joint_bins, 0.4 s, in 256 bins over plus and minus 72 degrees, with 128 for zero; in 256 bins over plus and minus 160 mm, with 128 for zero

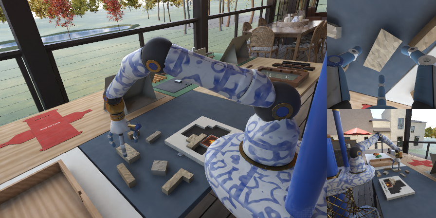R joints -34 60 -27 75 30 52 -84, 594 180 54, -1 0 -100, 9 100 0, 100, tips 0 -58 147, 50 29 147, -51 29 147. Torso joints 583. Base. Camera -76 538 600, 65 -61 -46, -71 -69 -10

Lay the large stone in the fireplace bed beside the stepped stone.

128 128 128 128 128 128 128 181 128 128 128 128 128 128 128 128 128 128 125 132 128
